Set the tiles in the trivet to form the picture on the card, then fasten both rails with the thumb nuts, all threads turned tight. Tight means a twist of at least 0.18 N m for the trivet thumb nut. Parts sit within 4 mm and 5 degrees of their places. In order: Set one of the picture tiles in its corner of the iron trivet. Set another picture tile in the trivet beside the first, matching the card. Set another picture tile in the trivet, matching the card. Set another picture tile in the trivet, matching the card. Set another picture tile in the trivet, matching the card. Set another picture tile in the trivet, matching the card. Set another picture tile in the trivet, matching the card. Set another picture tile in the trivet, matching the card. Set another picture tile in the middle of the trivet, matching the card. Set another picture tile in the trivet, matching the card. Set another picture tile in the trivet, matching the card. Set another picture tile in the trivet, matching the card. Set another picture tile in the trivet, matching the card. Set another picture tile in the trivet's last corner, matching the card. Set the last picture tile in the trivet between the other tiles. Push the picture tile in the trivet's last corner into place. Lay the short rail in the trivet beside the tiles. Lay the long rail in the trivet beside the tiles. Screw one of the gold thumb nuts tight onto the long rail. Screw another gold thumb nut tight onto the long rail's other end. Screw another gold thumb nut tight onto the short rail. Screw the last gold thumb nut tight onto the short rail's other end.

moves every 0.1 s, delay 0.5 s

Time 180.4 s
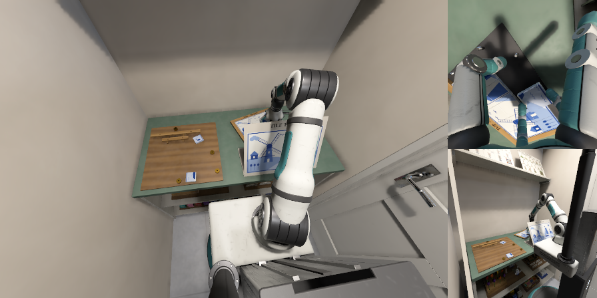C556 R579678420511599505411512457095t500445647i611464631m533545647r467545647l387463629e557556335 E492556

hold
R500504499
R500510498
R500511499m490497498
R500509499
R500506499r510498499
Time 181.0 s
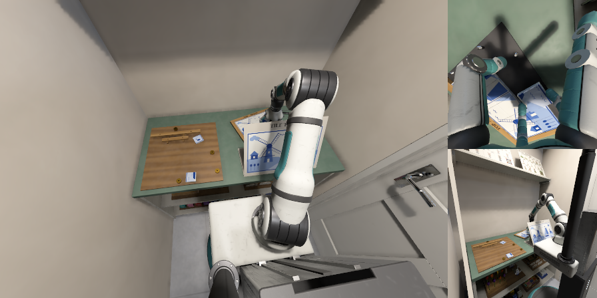C556 R579678420511599505411512457095t500445647i611464631m533545647r467545647l387463629e557556335 E492556

R500503499t500498500m491500499r509500499
Rt500495500m494503500r507503499
Rt500491500m496507500r504507499
Rt500491500m498509500r502508500
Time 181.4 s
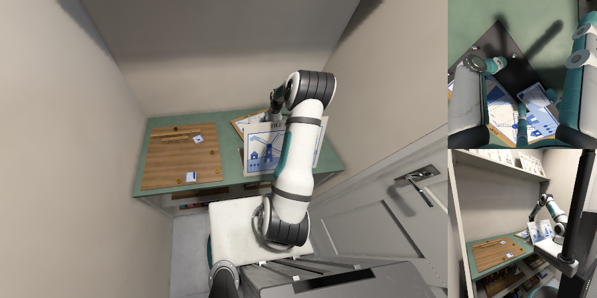C556 R579682420511599505411512457095t500445647i611464631m533544646r467545647l387463629e557558337 E492556

Rt500494500m499508500r501507500
Rm500505500r501505500
Rm500504500r500504500
Rm500503500r500503500
